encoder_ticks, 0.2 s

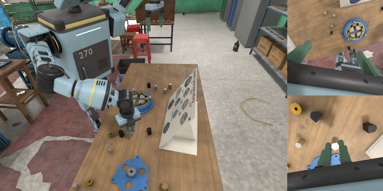R joints 95 23 -113 68 -83 66 -113, 546 -185 97, 0 0 -100, 38 92 0, 19. L joints -13 143 37 104 138 -82 38, 382 265 481, 0 0 -100, 0 -100 0, 110. Torso joints 515. Base. Camera 971 -531 745, -53 58 -62, 77 63 -6
3126,2315,759,2824,1099,2797,757,19,1905,3673,2465,3232,3618,1110,2478,110,515,0,0,2048

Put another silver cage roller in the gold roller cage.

3169,2308,771,2884,1105,2833,817,0,1905,3673,2464,3232,3618,1110,2477,110,515,0,0,2048
